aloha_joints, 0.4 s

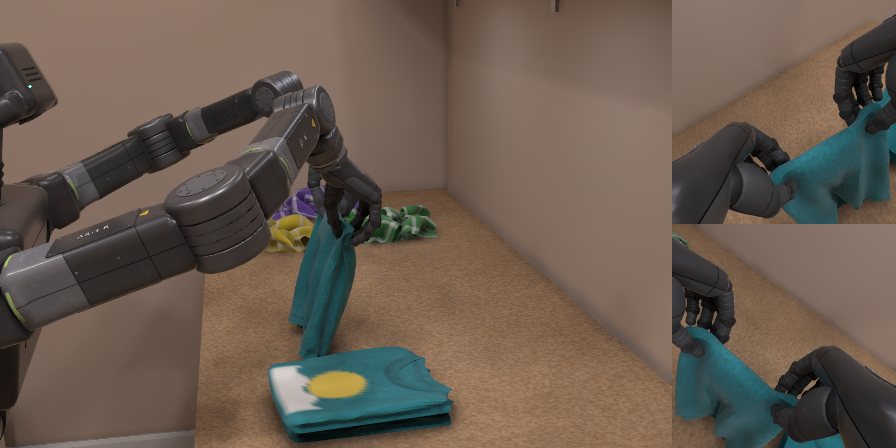R joints 118 16 -85 78 89 -76 61, 572 43 212, -18 23 -96, 98 17 -14, 7, tips 16 40 123, 22 61 125, 4 63 125, -13 57 122, -28 59 109. L joints 116 44 -82 88 94 -78 43, 573 166 211, -17 -23 -96, -98 17 14, 5, tips 16 -40 123, 21 -60 125, 4 -61 125, -12 -56 122, -28 -57 109. Torso joints 183. Base. Camera 318 -1195 576, 19 95 -27, 98 -20 -4
[2.019, 0.767, -1.436, 1.540, 1.636, -1.359, 0.744, 0.06, 0.016, -0.040, 0.123, 0.021, -0.060, 0.125, 0.004, -0.061, 0.125, -0.012, -0.056, 0.122, -0.028, -0.057, 0.109, 2.061, 0.271, -1.492, 1.356, 1.554, -1.318, 1.060, 0.07, 0.016, 0.040, 0.123, 0.022, 0.061, 0.125, 0.004, 0.063, 0.125, -0.013, 0.057, 0.122, -0.028, 0.059, 0.109, 0.183, 0.000, 0.000, 0.000]

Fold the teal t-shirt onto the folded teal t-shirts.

[2.107, 0.734, -1.379, 1.525, 1.645, -1.418, 0.776, 0.00, 0.016, -0.045, 0.122, 0.021, -0.055, 0.123, 0.005, -0.060, 0.125, -0.012, -0.055, 0.122, -0.028, -0.058, 0.109, 2.147, 0.308, -1.436, 1.369, 1.569, -1.368, 1.041, 0.00, 0.016, 0.044, 0.122, 0.021, 0.057, 0.124, 0.004, 0.062, 0.124, -0.013, 0.056, 0.121, -0.028, 0.059, 0.109, 0.182, 0.000, 0.000, 0.000]
